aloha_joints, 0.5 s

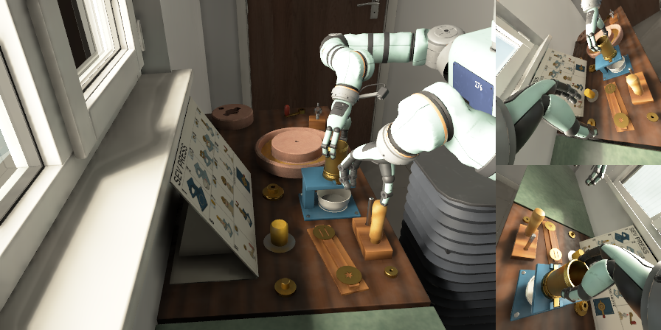R joints 91 41 -64 115 89 -83 68, 451 46 174, -1 -1 -100, 63 78 -1, 47, tips 12 9 105, 18 69 105, 3 69 105. L joints 39 87 -3 107 138 -93 5, 466 332 251, 0 0 -100, -58 81 0, 58, tips 13 -4 105, 18 -74 106, 4 -75 105. Torso joints 184. Base. Camera 668 903 661, 0 -86 -52, -100 3 -5
[0.687, 1.522, -0.059, 1.869, 2.411, -1.620, 0.089, 0.72, 0.013, -0.004, 0.105, 0.018, -0.074, 0.106, 0.004, -0.075, 0.105, 1.595, 0.719, -1.112, 2.013, 1.558, -1.444, 1.195, 0.59, 0.012, 0.009, 0.105, 0.018, 0.069, 0.105, 0.003, 0.069, 0.105, 0.184, 0.000, 0.000, 0.000]

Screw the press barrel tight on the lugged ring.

[0.686, 1.523, -0.058, 1.871, 2.411, -1.619, 0.089, 0.72, 0.013, -0.004, 0.105, 0.018, -0.074, 0.106, 0.004, -0.075, 0.105, 1.966, 0.543, -1.441, 1.954, 1.778, -1.936, 2.558, 0.40, 0.014, 0.022, 0.103, 0.018, 0.060, 0.104, 0.004, 0.064, 0.104, 0.184, 0.000, 0.000, 0.000]
